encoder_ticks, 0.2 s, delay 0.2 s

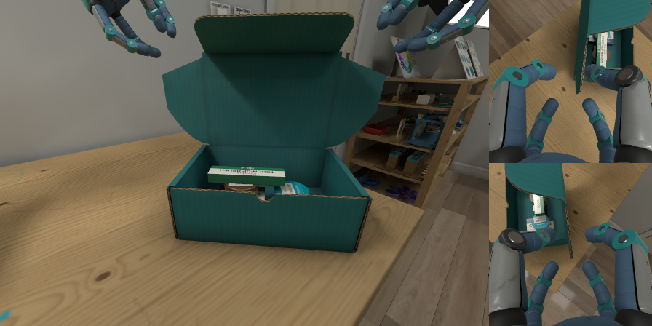R joints 69 61 -38 95 -69 75 -81, 516 -176 253, 13 68 -72, 65 -60 -46, 45, tips 0 -29 123, 30 0 123, 0 29 123, -29 0 123. L joints 76 58 -46 81 -62 79 -90, 543 178 251, 3 -69 -72, -65 -56 51, 45, tips 0 29 123, 29 0 123, 0 -29 123, -29 0 123. Torso joints 363. Base. Head 5 24. Camera 170 7 207, 91 7 -41, 8 -100 0
2831,2743,1617,3129,1257,2904,1128,45,0,-29,123,30,0,123,0,29,123,-29,0,123,2908,2704,1528,2972,1339,2950,1026,45,0,29,123,29,0,123,0,-29,123,-29,0,123,363,0,0,2048,2101,2322

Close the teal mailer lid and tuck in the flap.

2816,2720,1601,3138,1236,2877,1137,45,0,-29,124,30,0,123,0,29,123,-29,0,123,2885,2710,1517,3045,1303,2888,1080,45,0,29,124,29,0,124,0,-30,123,-29,0,124,363,0,0,2048,2101,2322
